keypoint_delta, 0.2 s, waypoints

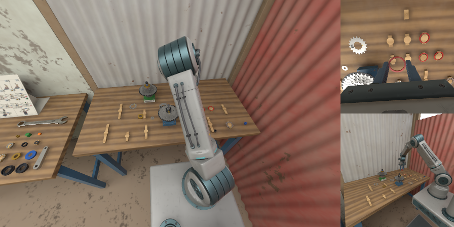R 115 573 620, 3 100 2, 99 -3 13, 41. Base. Head -7 52. Camera 730, 0 79 61, 100 0 0

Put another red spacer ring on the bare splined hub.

R438459436504497498482501495 B500500500
